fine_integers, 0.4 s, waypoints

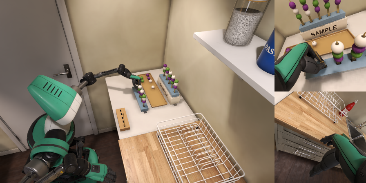R 401 -356 93, 0 0 -100, 100 0 0, 96, tips 15 -12 123, 21 106 124, 4 106 125, -13 107 122, -28 104 102. L 646 356 43, 14 -30 -94, -94 -35 -3, 0, tips 15 -37 124, 17 -51 126, 6 -45 63, -11 -43 56, -22 -41 51. Base. Camera 541 -723 988, 7 74 -67, 100 -9 0
40065,-35574,9269,-22236,-22188,11,9600,1493,-1203,12306,2112,10564,12424,394,10632,12533,-1255,10668,12163,-2816,10435,10223,64624,35629,4276,24174,-16832,4316,0,1519,-3709,12427,1657,-5147,12563,616,-4504,6327,-1054,-4281,5629,-2215,-4121,5123,0,0,0

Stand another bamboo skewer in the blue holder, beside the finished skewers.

40048,-35558,9272,-22237,-22188,11,9600,1492,-1200,12307,2112,10562,12425,393,10631,12533,-1256,10666,12164,-2816,10434,10224,64571,35624,3496,24178,-16834,4324,37,1680,-4488,12201,1760,-4439,12344,616,-4507,6319,-1074,-4302,5610,-2179,-4119,5111,-14,3,-1
